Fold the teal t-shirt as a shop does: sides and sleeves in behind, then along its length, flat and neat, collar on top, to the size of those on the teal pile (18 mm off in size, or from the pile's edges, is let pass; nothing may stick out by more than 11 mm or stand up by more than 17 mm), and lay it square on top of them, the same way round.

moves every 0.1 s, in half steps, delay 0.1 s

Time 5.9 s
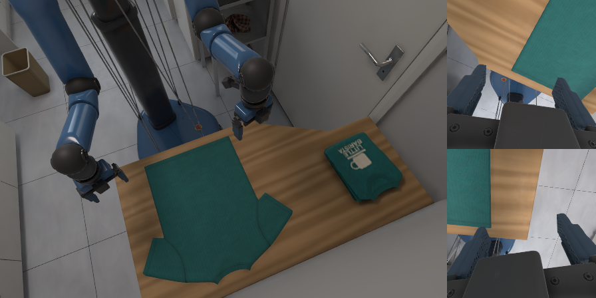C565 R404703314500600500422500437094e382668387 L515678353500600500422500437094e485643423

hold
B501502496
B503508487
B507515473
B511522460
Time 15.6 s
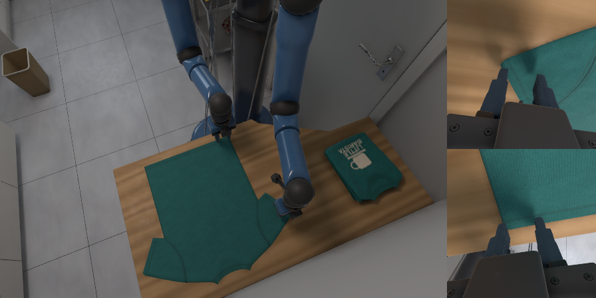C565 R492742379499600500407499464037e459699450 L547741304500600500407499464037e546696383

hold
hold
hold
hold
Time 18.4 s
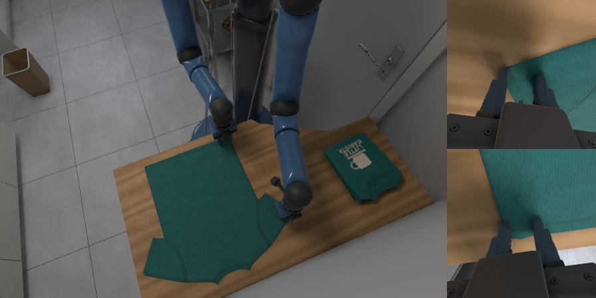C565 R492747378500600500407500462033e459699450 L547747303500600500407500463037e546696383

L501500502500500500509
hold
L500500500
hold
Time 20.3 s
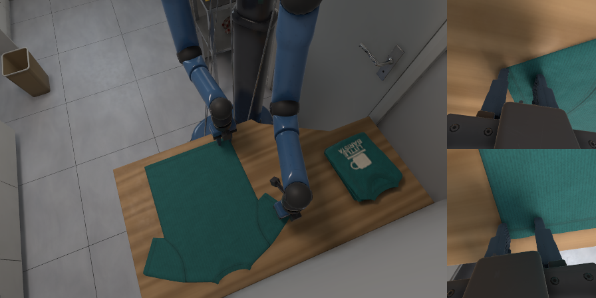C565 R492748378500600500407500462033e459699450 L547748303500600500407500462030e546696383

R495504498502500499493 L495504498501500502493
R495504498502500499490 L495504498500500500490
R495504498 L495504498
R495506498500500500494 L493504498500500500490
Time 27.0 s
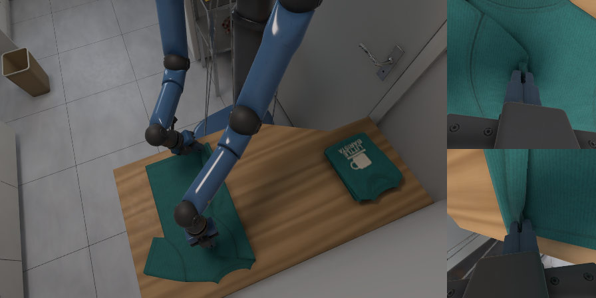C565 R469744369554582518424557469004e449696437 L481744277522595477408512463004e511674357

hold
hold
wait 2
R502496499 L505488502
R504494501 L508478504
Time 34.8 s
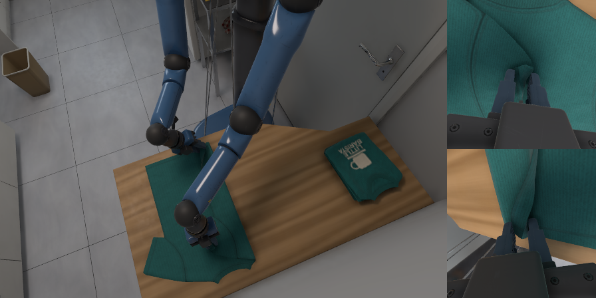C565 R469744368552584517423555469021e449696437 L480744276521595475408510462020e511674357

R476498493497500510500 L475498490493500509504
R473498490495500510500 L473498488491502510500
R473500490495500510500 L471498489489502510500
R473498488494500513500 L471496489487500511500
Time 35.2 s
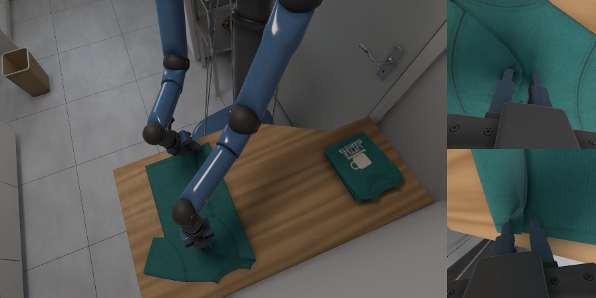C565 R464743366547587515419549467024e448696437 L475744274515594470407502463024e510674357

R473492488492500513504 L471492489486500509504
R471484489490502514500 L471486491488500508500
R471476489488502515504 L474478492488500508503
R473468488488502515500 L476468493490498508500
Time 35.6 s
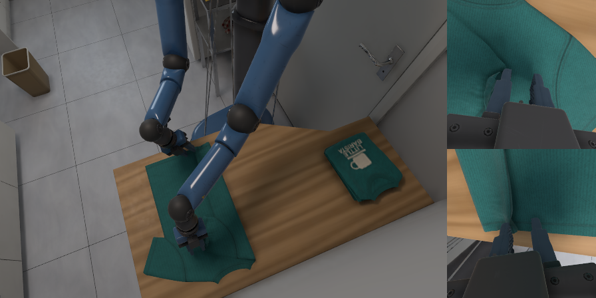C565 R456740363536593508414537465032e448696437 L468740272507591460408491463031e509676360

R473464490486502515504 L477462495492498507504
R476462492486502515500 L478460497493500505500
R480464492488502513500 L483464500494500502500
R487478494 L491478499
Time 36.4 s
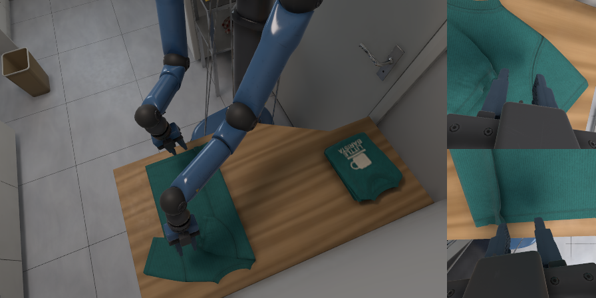C565 R451731361525597497410522463036e448696439 L463731271504589455408486463035e508676361

hold
B502498496
B508495485
B515491469
L493502498500500500500 B521487456
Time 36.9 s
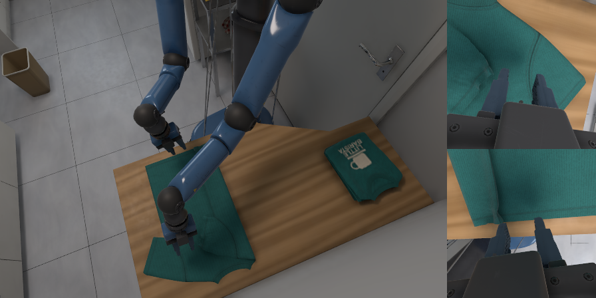C565 R446731362524597496408522466036e444696440 L456731271503589454407485466035e501676360

B525484448
B527483446
B525484450
B519488459
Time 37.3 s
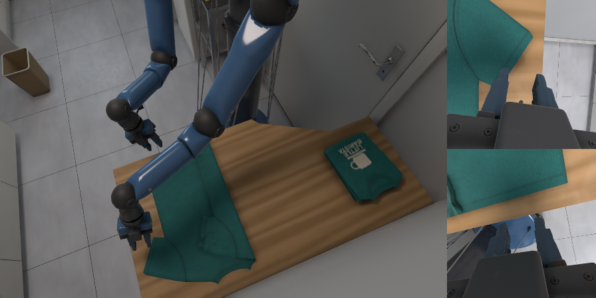C565 R422731366524597493405522479036e434696443 L419732275496589455403485479035e480676357

B512492472
B505497487
L509496501
hold
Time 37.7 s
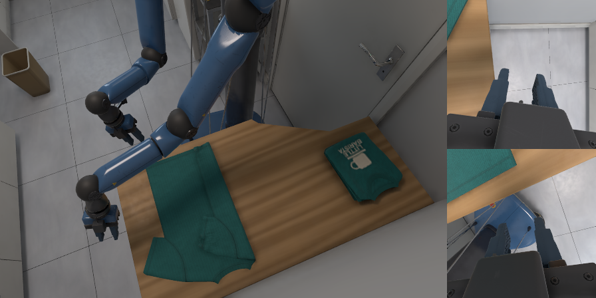C565 R408731371524597491403523488036e426696447 L396732281493589455402486488035e464676357

hold
hold
hold
hold
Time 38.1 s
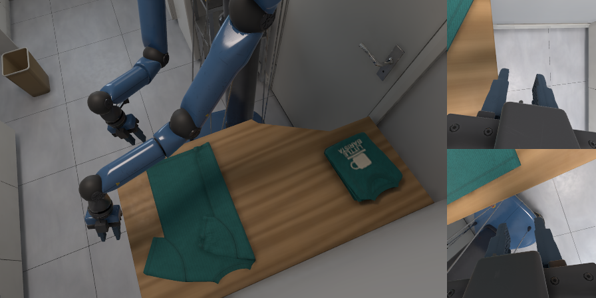C565 R409731371523597491403522488036e426696447 L398731281492589455402485488035e465676357

hold
hold
R507496491501496504500 L516496492504498501500
R510492481502494506500 L531492481510494499500
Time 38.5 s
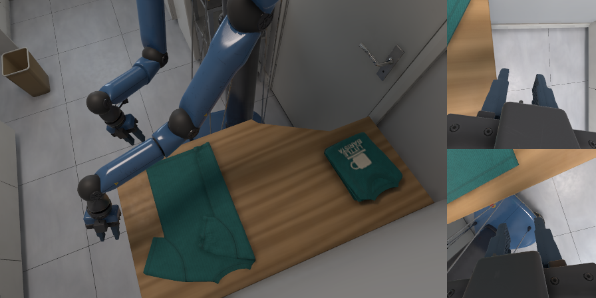C565 R409731371523597491403522487036e426696446 L398731281492589455402485487035e465676356

R514488474501492508500 L543490472516492498500
R517488471501488510500 L552486467521490499500
R520484466503486514500 L561484462523490498500
R523482462505486513500 L566482460525488498500
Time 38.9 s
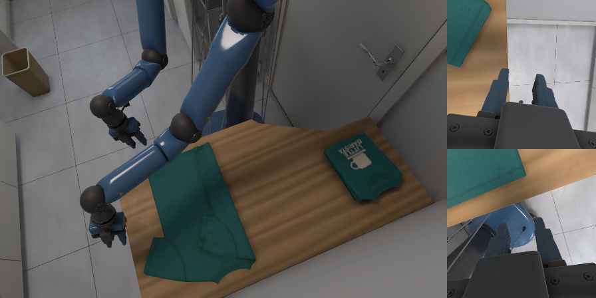C565 R412729366518598493403516481036e427695442 L406729275495594465403488480035e467674351

R522482460505486513500 L568482459525488498500
R522482460503484514500 L566482460525488498500
R521482463502486512500 L561482462523488498500
R518484466502488512500 L556482466520490497500
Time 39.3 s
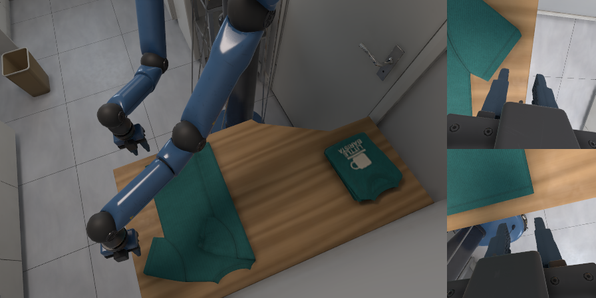C565 R416725357508600498405507471036e429691433 L421726266499599483405494470035e471667340

R514488474501490510500 L546486473516492498500
R510490481501492508500 L535490479513494500500
R507494489 L519494489508496497500
hold
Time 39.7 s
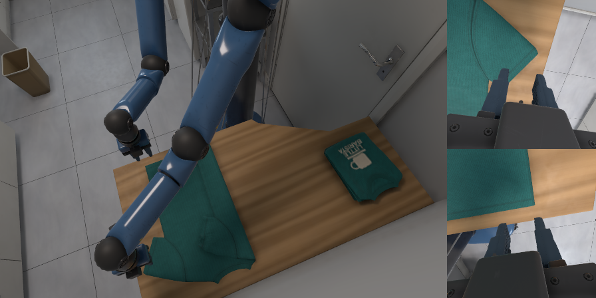C565 R420722351500600500407500463036e431688426 L432723259501600497407499463035e473657329

hold
R499500503
hold
hold
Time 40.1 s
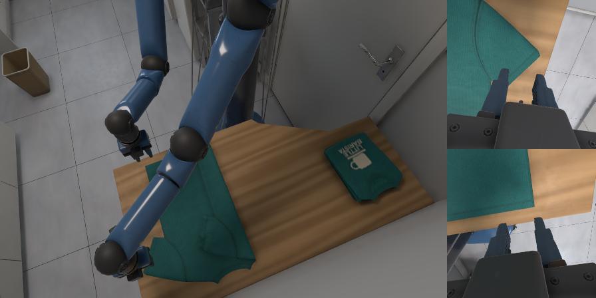C565 R420722351500600500407500463036e431688426 L432722259502600497407500463035e473657329

L502500499
hold
hold
hold
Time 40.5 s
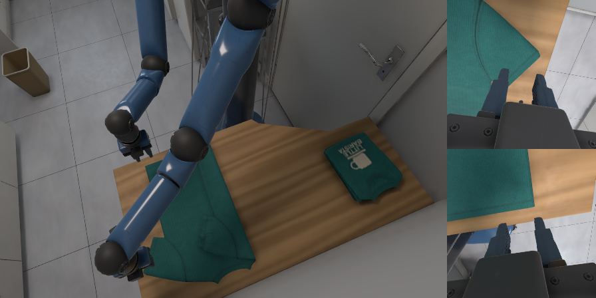C565 R420722351500600500407500463036e431688426 L432722259501600497407500463035e473657329

R500504500 L501502502
R500516500e500516500 L503516501e503520501
R500532500e499534498 L502532499e502536499
R500544500e500544500 L500546500e500544500
R500550500e501544502 L497552499e499540498
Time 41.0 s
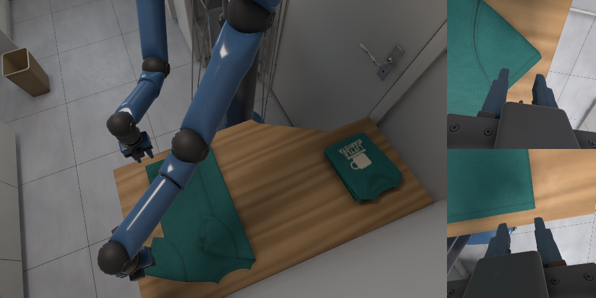C565 R420726351500600500407500463036e431692426 L433726259501600497407500463035e473661329

R500550500e501542502 L500550500e500540500
R500542500e500540500 L500540500e500542500
R501538502e499540498 L500536500e500542500
R501534502e499540498 L500534500e501544502
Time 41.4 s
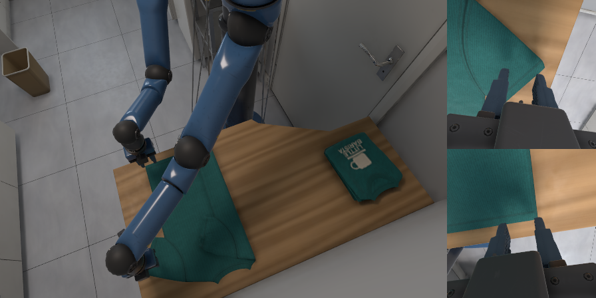C565 R420738351500600500407500463036e431704427 L432738259502600497407500463035e473672329

R500524500e499534496 L500524500e503540501
hold
hold
hold
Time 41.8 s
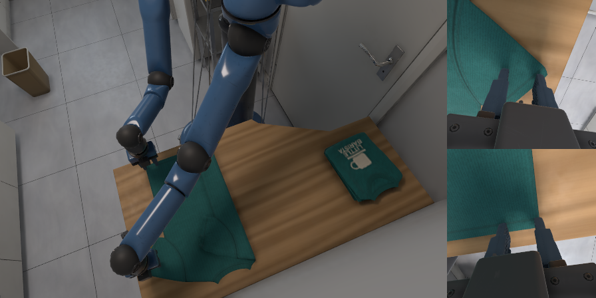C565 R420742351500600500407500463036e431708426 L432743259501600497407500463035e473678329

hold
hold
R500510500 L499510498
R501520497 L499518496501500502500
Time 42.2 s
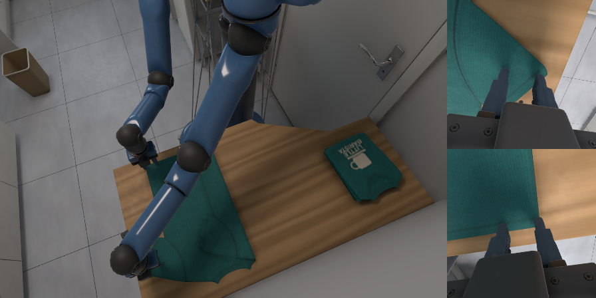C565 R420742351500600500407500463036e431708426 L432743259501600497407500463035e473677329

R501522497502498499500 L499518496
R502516499 L499516498
R500508500
L500502500
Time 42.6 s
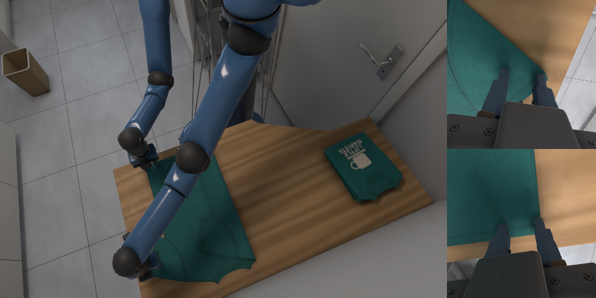C565 R420746350500600501407500462036e431708426 L432746259501600497407500463035e473675328

R500500500
hold
hold
R500500500 L500502500
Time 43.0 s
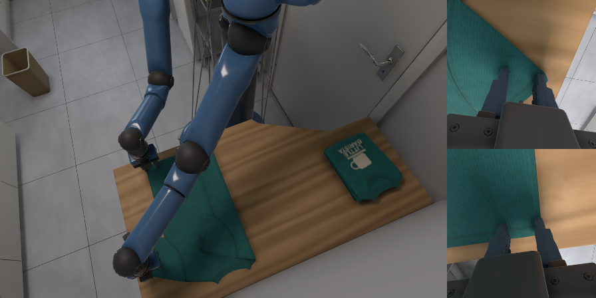C565 R420747350500600501407500462036e431708426 L432747259501600497407500463035e472675328

R500502500 L500504500
R500504500
L500502500
hold
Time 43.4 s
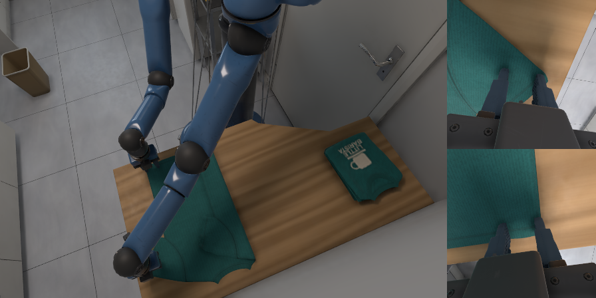C565 R420747350500600501407500462036e431708426 L432747258501600497407500463035e472674327

R500502500 L500502500
R500504500 L500504500
hold
R500504500 L500504500
L500506500
hold
R500506500500500500494 L500506500500500500495
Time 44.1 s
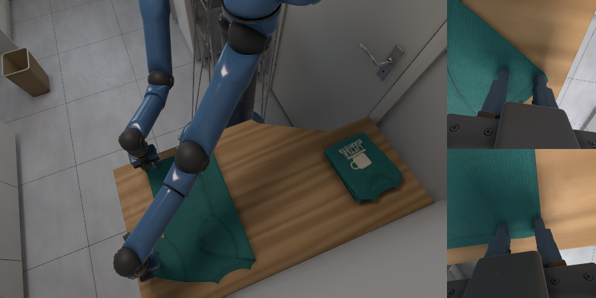C565 R420748350500600500407500462036e431708426 L432747259500600497407499463035e472674327

R503506501 L503506501
R505506502500500500490 L505506502500500500490
R505506502 L507506502
R508504504500500500490 L508506504502500499494
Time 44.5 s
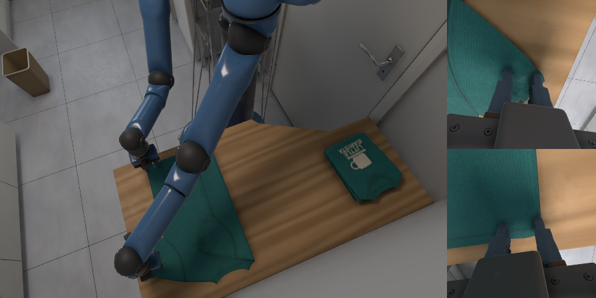C565 R421748350500600500407500462026e431708427 L432747259500600497407499463025e473676328

R508506504500500500493 L508506504
R505506502500500500490 L507508502499500498495
R505506502 L508508504
R505506502500500500494 L508506504500500500495
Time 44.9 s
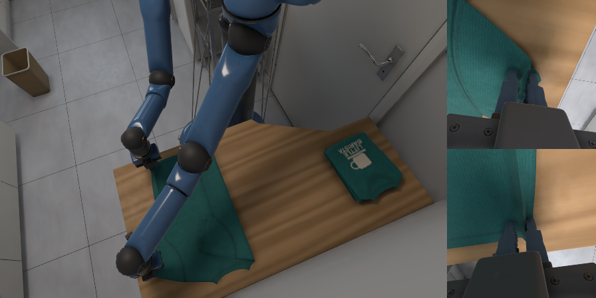C565 R422748351500600500407500462016e432709428 L434747259501600497407499463015e474678329

R508506504 L508508504
R506508504502502499497 L508508504502500499497
R506508504 L508508504
R505508502500500500500 L508508504
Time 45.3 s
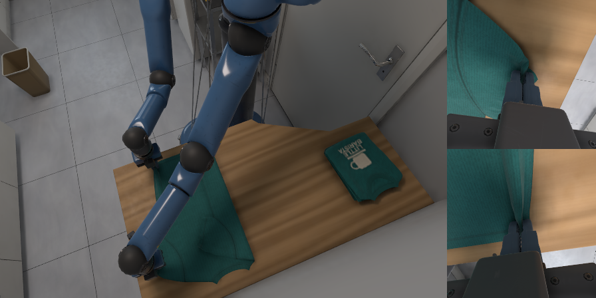C565 R423748351500600500407500463007e432709428 L435747260500600497407499463006e475679329

R508508504 L508508504
R508508504 L508508504
hold
R503506503
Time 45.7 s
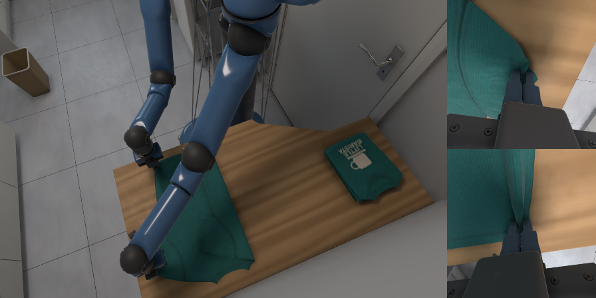C565 R424748352500600500407500463006e433709428 L436747260500600497407499463006e476681330

L503506501
R501508502
hold
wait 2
R503504501 L503494501
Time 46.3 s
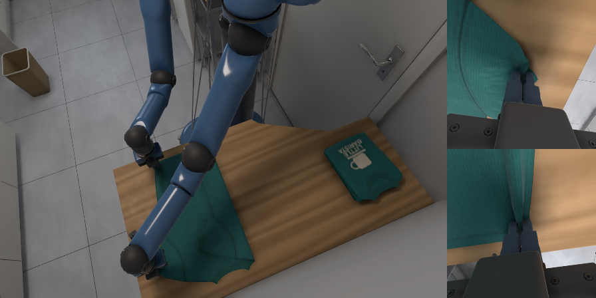C565 R424748352500600500407500463007e433709429 L436747260500600497407499463006e476681330

R503500501499500498500 L505480502499500496500
R503496501497500499500 L507468502497500497500
R501492502496500499500 L508462504493500498500
R503488503496500499500 L511456507489498500500
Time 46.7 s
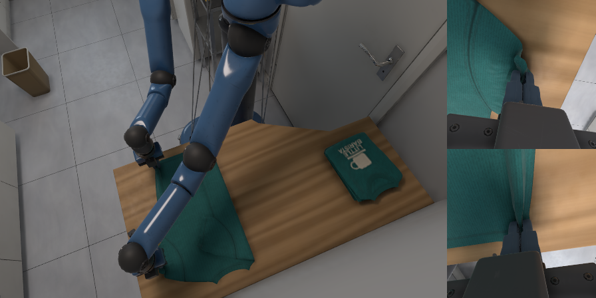C565 R425747352501600498407500463006e433710430 L437741260502600495407500463006e477685333

R505486502496500499500 L515452507489498500500
R505488502496500499500 L522450509489500500500
R505488502494500500500 L527450512488500502500
R508486504494500500500 L534452513487500505500
